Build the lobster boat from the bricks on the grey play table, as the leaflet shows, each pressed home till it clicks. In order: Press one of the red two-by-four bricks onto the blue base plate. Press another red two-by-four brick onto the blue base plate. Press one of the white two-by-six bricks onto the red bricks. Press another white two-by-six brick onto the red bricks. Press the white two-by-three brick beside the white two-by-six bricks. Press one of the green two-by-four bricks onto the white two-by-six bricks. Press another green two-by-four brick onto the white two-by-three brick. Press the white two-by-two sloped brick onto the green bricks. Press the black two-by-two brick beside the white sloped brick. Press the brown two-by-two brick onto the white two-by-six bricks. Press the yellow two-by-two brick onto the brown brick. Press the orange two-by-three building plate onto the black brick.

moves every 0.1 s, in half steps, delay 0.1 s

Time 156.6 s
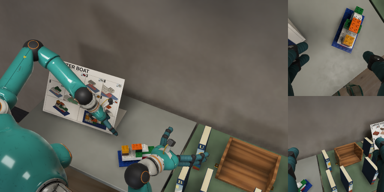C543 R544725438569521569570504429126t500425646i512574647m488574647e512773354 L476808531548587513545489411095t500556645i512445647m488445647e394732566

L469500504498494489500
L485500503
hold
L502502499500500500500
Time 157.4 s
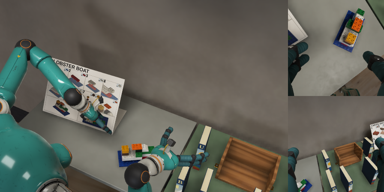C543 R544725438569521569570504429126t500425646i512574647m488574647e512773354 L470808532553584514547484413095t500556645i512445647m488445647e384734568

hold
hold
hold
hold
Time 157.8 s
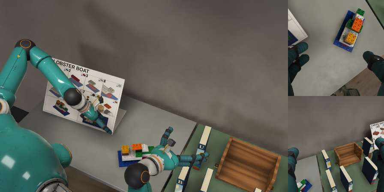C543 R544725438569521569570504429126t500425646i512574647m488574647e512773354 L470808532553584514547484413095t500556645i512445647m488445647e384734568

hold
hold
hold
hold
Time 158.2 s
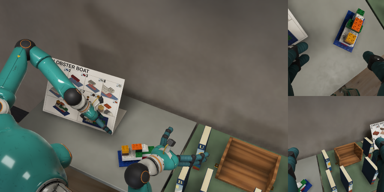C543 R544725438569521569570504429126t500425646i512574647m488574647e512773354 L470808532553584514547484413095t500556645i512445647m488445647e384734568

done
